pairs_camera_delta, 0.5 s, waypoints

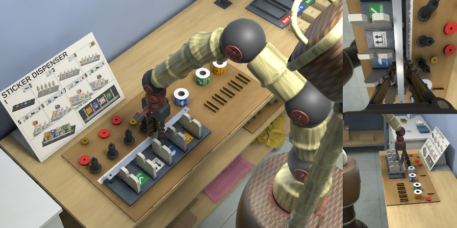R -51 69 1743, 0 62 79, -74 -53 42, 21. Base. Camera 1492, -1 -62 -79

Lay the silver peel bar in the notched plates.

position x=-1 y=+3 z=+4 rotation rx=+0.0 ry=+0.4 rz=+0.3 grip=-20
